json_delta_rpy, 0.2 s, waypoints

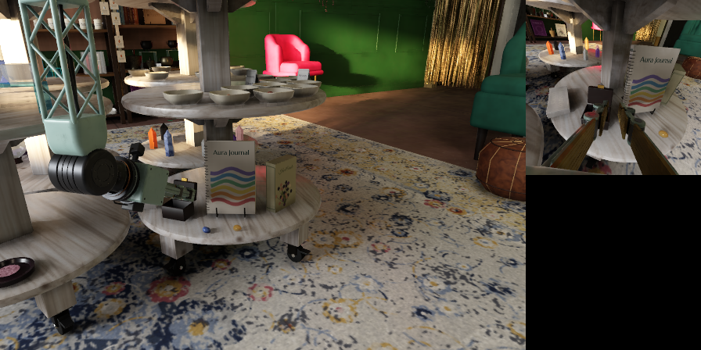R 600 699 266, 76 43 -49, 49 -87 -1, 26. Base. Camera 209 -121 646, 59 72 -35, 77 -64 -1

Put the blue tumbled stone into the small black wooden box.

{"arm": {"position": {"x": -7.5, "y": -41.4, "z": -9.0}, "rotation": {"roll": -1.3, "pitch": 1.8, "yaw": -3.0}, "grip": 0.20}, "base": {"forward": -0.1, "left": 0.0, "turn_left": 0.0}}
